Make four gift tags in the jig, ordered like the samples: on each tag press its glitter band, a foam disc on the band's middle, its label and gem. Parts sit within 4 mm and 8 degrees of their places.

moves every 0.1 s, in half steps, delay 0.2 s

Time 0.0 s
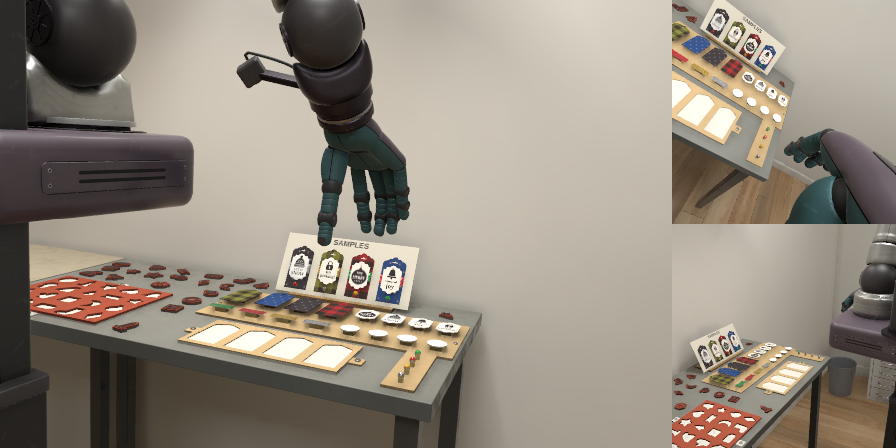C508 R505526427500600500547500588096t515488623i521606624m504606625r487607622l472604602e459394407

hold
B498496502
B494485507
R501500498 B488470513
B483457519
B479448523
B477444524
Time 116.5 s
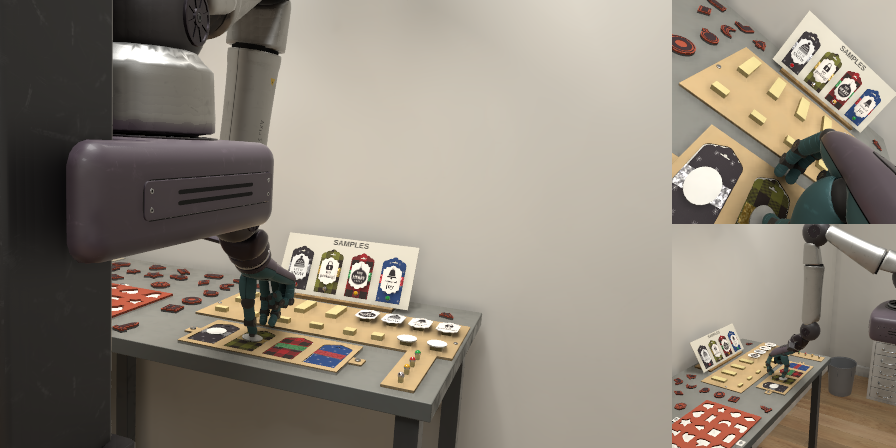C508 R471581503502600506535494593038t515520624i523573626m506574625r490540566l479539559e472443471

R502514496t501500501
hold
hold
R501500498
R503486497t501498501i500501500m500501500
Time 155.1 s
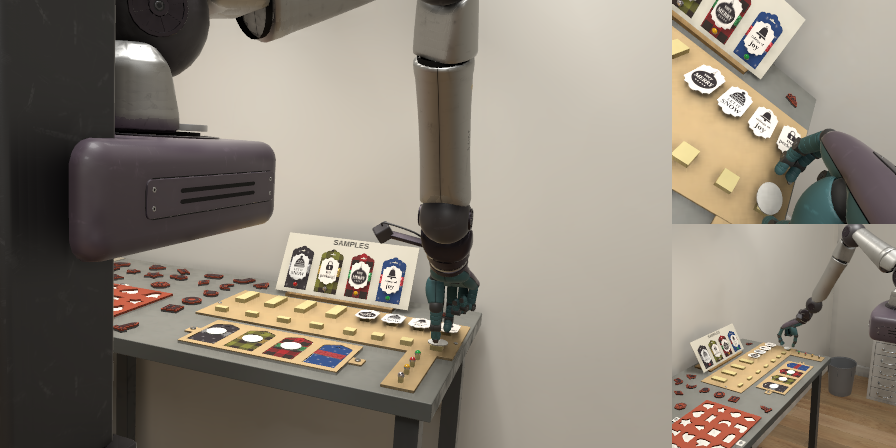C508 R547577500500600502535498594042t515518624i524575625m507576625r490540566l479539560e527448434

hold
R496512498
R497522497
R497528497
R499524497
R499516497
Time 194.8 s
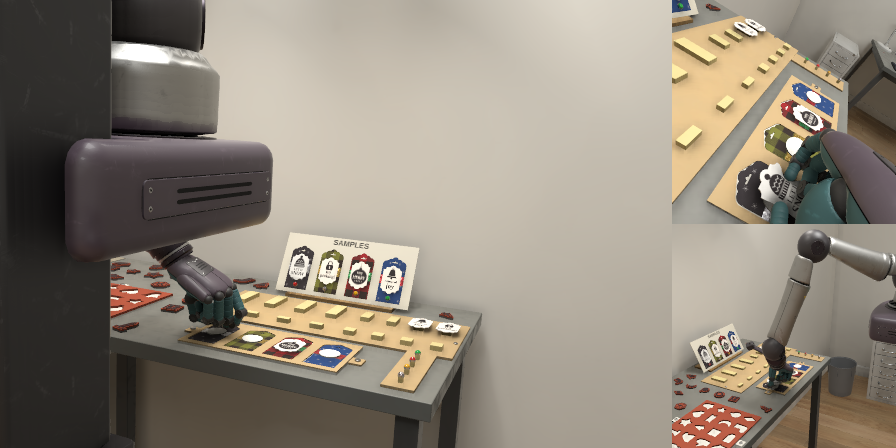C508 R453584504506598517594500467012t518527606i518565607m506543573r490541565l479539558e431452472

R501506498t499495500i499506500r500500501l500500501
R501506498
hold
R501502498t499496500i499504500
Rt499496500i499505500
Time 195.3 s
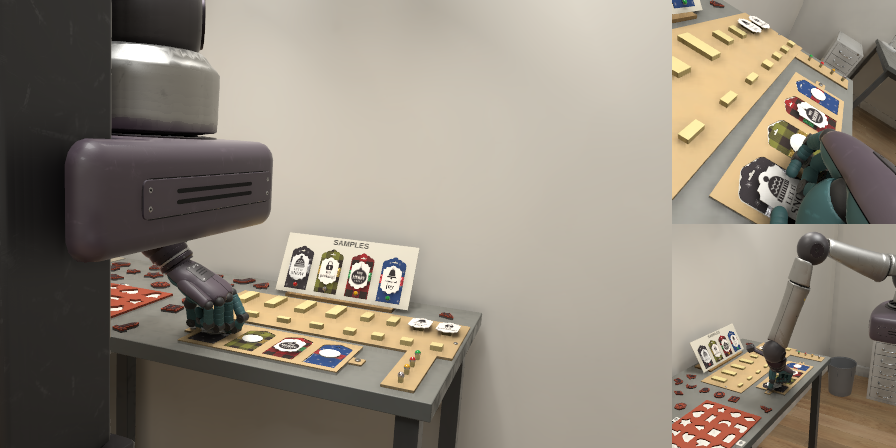C508 R453586504505598518595500468020t517523606i517571608m506544574r490541566l479539559e430453472

Rt499496500
Rt500497500i500503500
Rt500497500
hold
Rt501498500
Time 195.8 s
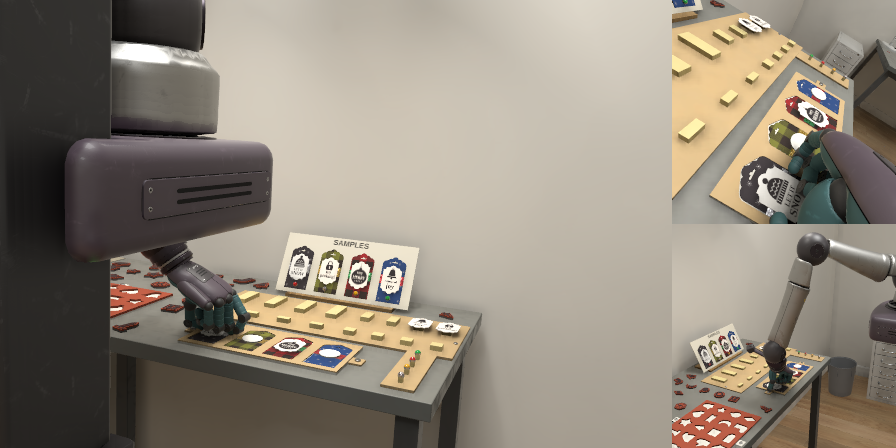C508 R453587504505598518595500468027t516518606i516576607m506544574r490541566l479539559e430453472

Rt500501500i500499500
Rt500504499i500496499m500500497r500500498l500500498
Rr500500497
Rt500504500i500496500m500500497l501500497
Rt500498501i500502501m500500503r500500502l500500502
Rt500497501r500500502l500500502
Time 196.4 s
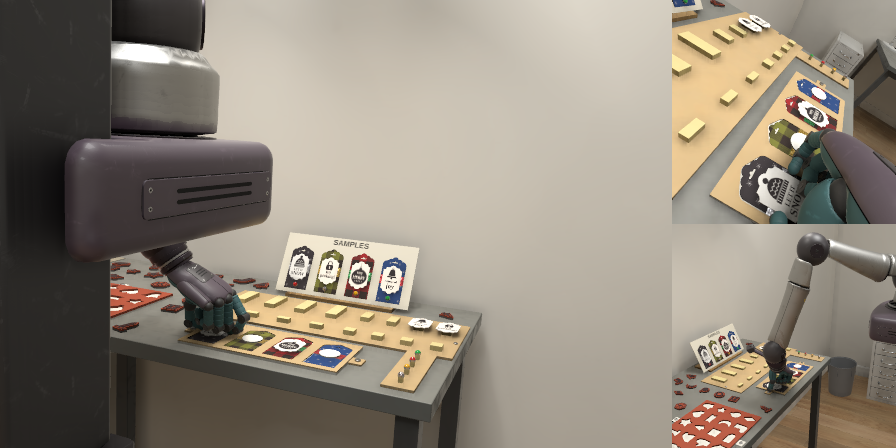C508 R452587504505598518595501468024t516520606i517573606m506544572r490541564l479539558e430454472

R503498497t500496501m500500503
Ri500502501r500500501
Ri499502501
hold
hold
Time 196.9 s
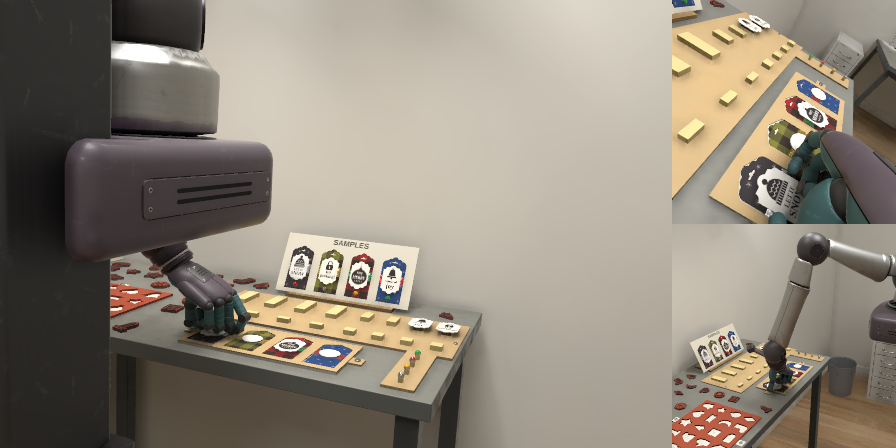C508 R453587504505598518595501468027t516518607i517575607m506544574r490541565l478539559e430453472

Ri500499500
R501496498
R501490498
R498486499497500503500t499499500
R495486502490500509500t499500500
R483490506482500517500t500501500e542490508
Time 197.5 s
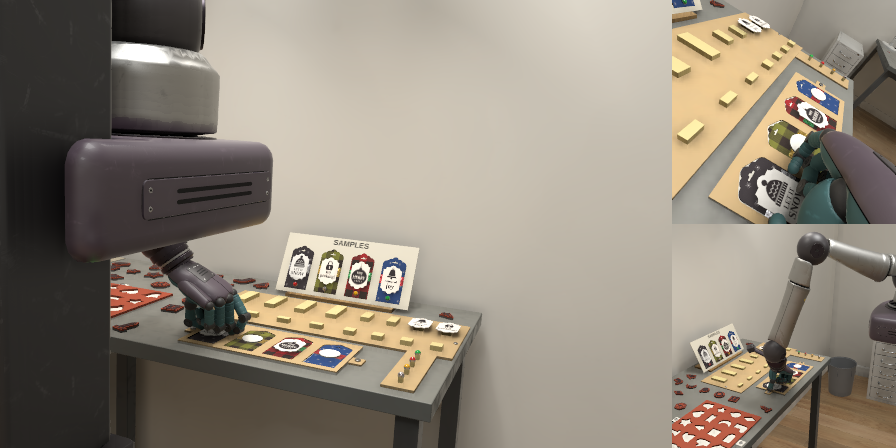C508 R453586504505598518595501468028t516517607i516575608m506544574r490540566l478539559e430453472

R462494513476498523500
R457498515478498523500
R468504511484498517500
R485510505492500510500
R496514498
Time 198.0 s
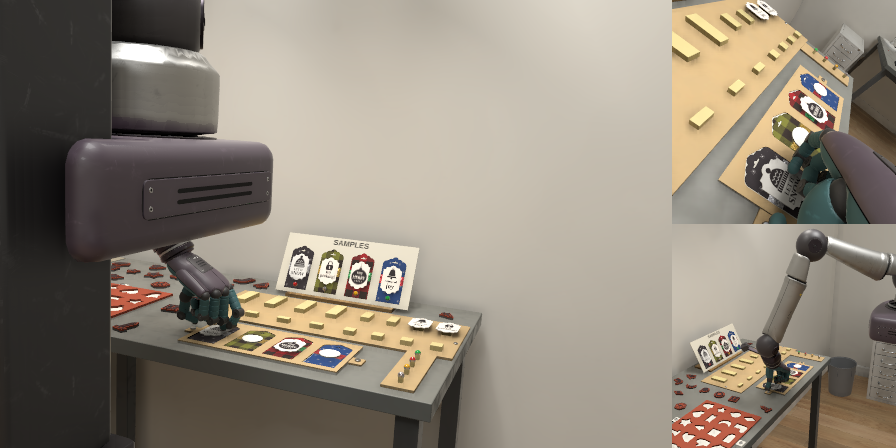C508 R448585505495600507595506468027t516518607i516575608m506544574r490540566l478539559e438452474

R499514497
hold
hold
Ri499502502
Ri499502503
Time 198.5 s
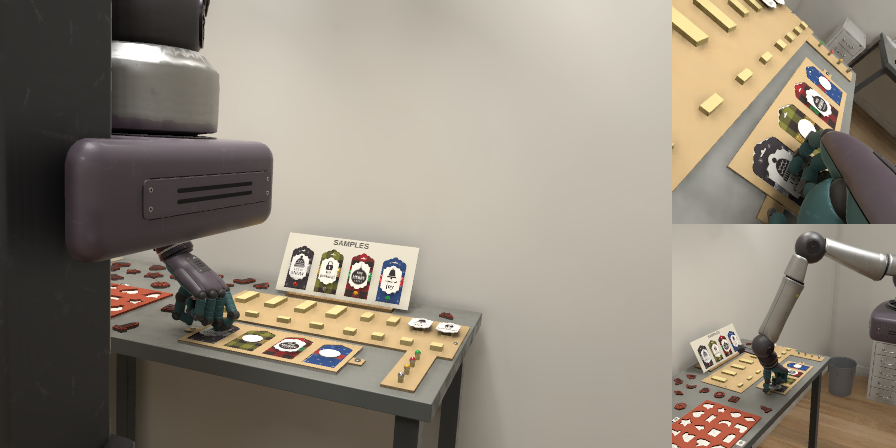C508 R446586506492600503594508468026t516518607i517574606m506544574r490540566l478539559e440453475

hold
R499506497
R499496497i499503504
R501484498
R521476502i499503504
R547470506500500500500
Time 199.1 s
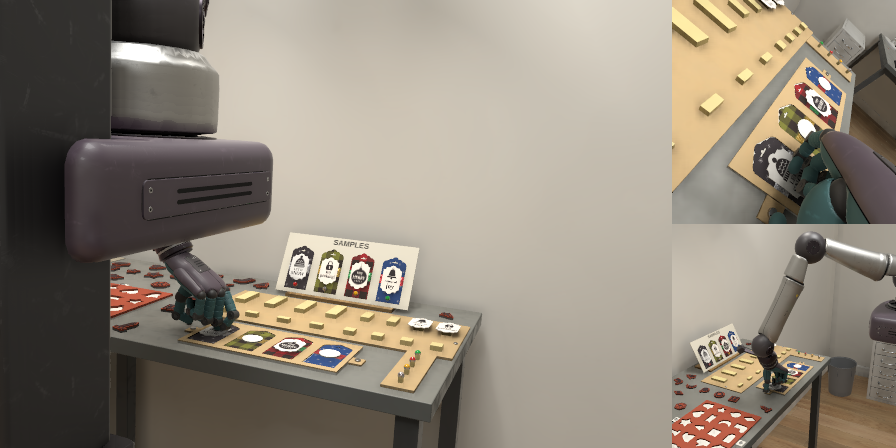C508 R446586506492600503594508468026t516518607i516575607m506544574r490540566l478539559e440453475

R585470515i500500499
R610472521499502497500i501498498e556482501
R630480525499502497500e561492503
R637486525500502496500i500499499
R638490526
